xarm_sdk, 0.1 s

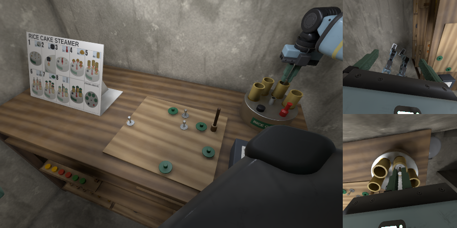R 356 -749 171, 0 0 -100, -77 -63 0, 11. L 376 163 291, 0 0 -100, 28 -96 0, 110. Base. Head -36 45. Camera 170 -48 536, 57 -42 -71, -59 -81 0
right.set_servo_cartesian([356.5, -748.9, 171.3, 179.8, -0.1, -50.6])
right.set_gripper_position(82)
left.set_servo_cartesian([376.1, 163.1, 290.8, 179.9, 0.2, 16.1])
left.set_gripper_position(850)
base.move(0.0, 0.0, 0.0)
head.move(-36.1, 45.1)

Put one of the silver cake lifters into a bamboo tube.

right.set_servo_cartesian([356.5, -748.7, 163.0, 179.9, -0.1, -50.6])
right.set_gripper_position(61)
